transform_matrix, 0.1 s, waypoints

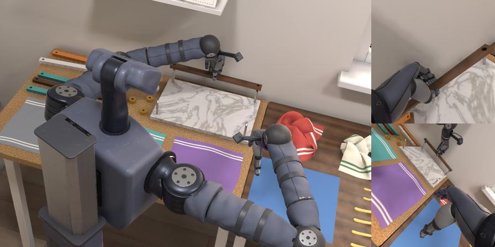R 405 -245 932, 0 0 -100, 74 67 0, 96, tips 15 -12 123, 21 106 124, 4 106 125, -13 107 122, -28 104 102. L 699 120 883, 0 0 -100, -94 -33 0, 16, tips 15 -31 124, 21 -63 125, 4 -62 125, -12 -61 122, -28 -59 109. Base. Camera -675 -733 2144, 59 42 -69, 63 -77 8
right matrix: -0.667 0.745 -0.001 0.405 0.745 0.667 0.000 -0.245 0.001 -0.001 -1.000 0.932; gripper: 0.096; thumb: 0.015 -0.012 0.123; index: 0.021 0.106 0.124; middle: 0.004 0.106 0.125; ring: -0.013 0.107 0.122; little: -0.028 0.104 0.102
left matrix: 0.329 -0.944 0.000 0.699 -0.944 -0.329 0.004 0.120 -0.004 -0.002 -1.000 0.883; gripper: 0.016; thumb: 0.015 -0.031 0.124; index: 0.021 -0.063 0.125; middle: 0.004 -0.062 0.125; ring: -0.012 -0.061 0.122; little: -0.028 -0.059 0.109
base: 0.000 0.000 0.000

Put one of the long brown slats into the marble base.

right matrix: -0.655 0.755 -0.001 0.405 0.755 0.655 -0.003 -0.245 -0.002 -0.003 -1.000 0.932
left matrix: 0.337 -0.942 0.001 0.699 -0.942 -0.337 0.004 0.120 -0.004 -0.002 -1.000 0.880; gripper: 0.001; thumb: 0.013 -0.058 0.113; index: 0.020 -0.047 0.120; middle: 0.004 -0.052 0.121; ring: -0.012 -0.057 0.120
base: 0.001 0.000 0.000
